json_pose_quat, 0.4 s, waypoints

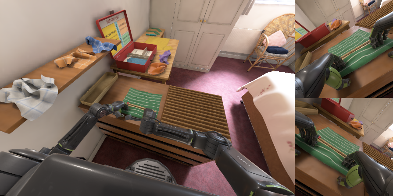R 413 100 708, 12 17 -98, 99 -5 11, 40, tips 15 19 124, 21 74 125, 4 74 126, -13 72 122, -27 74 109. L 430 254 708, 8 -19 -98, -98 16 -12, 39, tips 15 -20 124, 21 -74 125, 4 -74 125, -12 -72 122, -27 -74 109. Base. Head 12 50. Camera 96 18 1314, 63 13 -77, 21 -98 0
{"right": {"position": [0.413, 0.100, 0.708], "rotation": [0.019, -0.716, -0.691, -0.101], "gripper": 0.040, "thumb": [0.015, 0.019, 0.124], "index": [0.021, 0.074, 0.125], "middle": [0.004, 0.074, 0.126], "ring": [-0.013, 0.072, 0.122], "little": [-0.027, 0.074, 0.109]}, "left": {"position": [0.430, 0.254, 0.708], "rotation": [0.028, 0.641, -0.761, 0.100], "gripper": 0.039, "thumb": [0.015, -0.020, 0.124], "index": [0.021, -0.074, 0.125], "middle": [0.004, -0.074, 0.125], "ring": [-0.012, -0.072, 0.122], "little": [-0.027, -0.074, 0.109]}, "base": [0.000, 0.000, 0.000], "head": [0.208, 0.872]}

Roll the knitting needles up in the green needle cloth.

{"right": {"position": [0.416, 0.099, 0.706], "rotation": [0.012, -0.715, -0.690, -0.111], "gripper": 0.016, "thumb": [0.016, 0.037, 0.121], "index": [0.021, 0.064, 0.124], "middle": [0.004, 0.068, 0.124], "ring": [-0.013, 0.066, 0.122], "little": [-0.027, 0.069, 0.109]}, "left": {"position": [0.432, 0.255, 0.706], "rotation": [0.022, 0.639, -0.761, 0.110], "gripper": 0.015, "thumb": [0.016, -0.037, 0.121], "index": [0.021, -0.064, 0.124], "middle": [0.004, -0.068, 0.124], "ring": [-0.012, -0.066, 0.122], "little": [-0.028, -0.069, 0.109]}, "head": [0.206, 0.872]}
